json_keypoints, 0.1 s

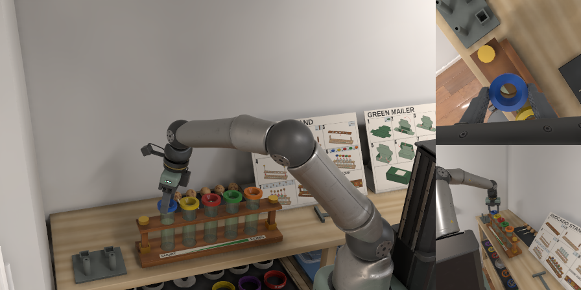R 474 -337 177, 16 -9 -98, -50 -87 -1, 55. Base. Camera 765 865 985, -30 -84 -45, -95 33 3
{"arm": {"points": [455.1, -326.7, 294.7, 493.0, -304.4, 176.9, 455.5, -369.5, 176.5]}, "base": [0.0, 0.0, 0.000]}

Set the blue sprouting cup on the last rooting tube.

{"arm": {"points": [455.1, -326.6, 289.7, 491.1, -307.7, 171.9, 457.6, -365.9, 171.5]}, "base": [-0.1, 0.0, 0.000]}
